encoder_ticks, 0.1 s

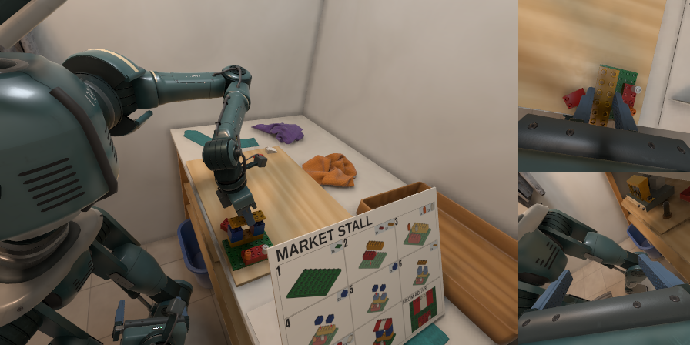R joints 3 37 -44 109 -86 75 -67, 191 -40 781, -48 77 -42, 87 36 -35, 110. L joints 90 40 -105 129 64 -87 -59, 381 151 906, 29 15 -94, 48 -88 1, 31. Torso joints 395. Base. Camera 413 -305 1361, -2 82 -57, 99 8 8
2083,2472,1553,3286,1072,2904,1286,110,3077,2503,851,3515,2773,1054,1377,31,395,0,0,2048

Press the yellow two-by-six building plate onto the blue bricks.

2083,2473,1553,3286,1072,2905,1286,110,3064,2500,842,3510,2755,1061,1380,0,395,0,0,2048
